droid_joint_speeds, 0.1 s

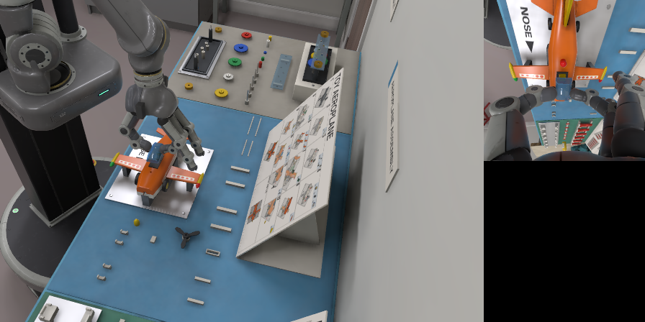R joints -61 -2 -45 138 -32 43 -8, 427 48 117, 19 -14 -97, 87 48 10, 20, tips 0 -24 158, 30 96 176, 0 19 160, -30 97 176. Torso joints 654. Base. Camera 1006 -385 887, -40 53 -75, 75 66 7

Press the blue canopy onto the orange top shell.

[0.00, 0.00, 0.00, 0.00, 0.00, 0.00, 0.00, 0.96, 0.000, 0.000, 0.000, 0.000, 0.000, 0.000, 0.000, 0.000, 0.000, 0.000, 0.000, 0.000, 0.000, 0.000, 0.000, 0.00]
